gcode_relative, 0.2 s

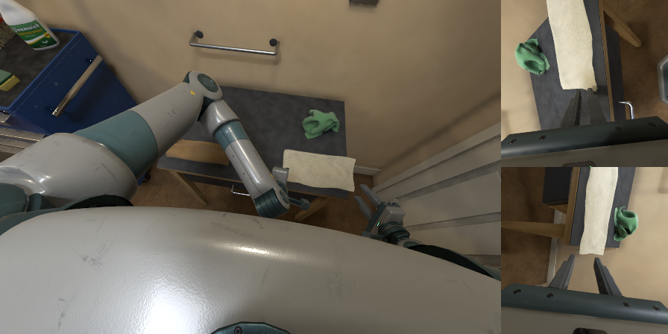R 373 -377 792, 82 12 -56, 57 0 82, 45. L 389 -73 814, 62 -17 -76, -77 1 -63, 16. Base. Camera 113 6 1471, 41 7 -91, 15 -99 0

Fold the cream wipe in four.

T1 G91 G1 X-10.3 Y-5.0 Z-1.5 A-0.9 B-3.2 C-1.3 S49.9
T2 G91 G1 X9.4 Y15.0 Z16.2 A-0.2 B7.5 C0.0 S18.9
